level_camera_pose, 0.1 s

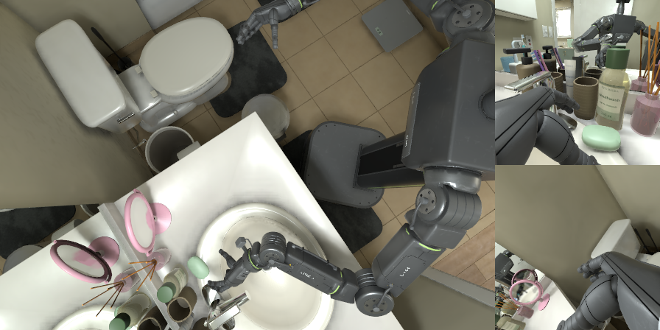R 31 733 397, -28 18 -94, -92 24 32, 81, tips 13 -10 103, 18 89 104, 3 90 105, -11 90 102, -24 88 86. L -84 898 -213, -69 72 9, 28 15 95, 80, tips 13 8 104, 20 -83 106, 5 -87 105, -9 -33 56, -18 -33 50. Camera 1847, 1 99 10, 100 -1 0
R508683349472518406408524532081t500500500i500500500m500500500r500500500l500500500 L479725197431572509528515595080t500500500i500500500m500500500r500500500l500500500

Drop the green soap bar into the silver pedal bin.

L472731193433571522538507592071t500494501i500503500m500505500l500501500
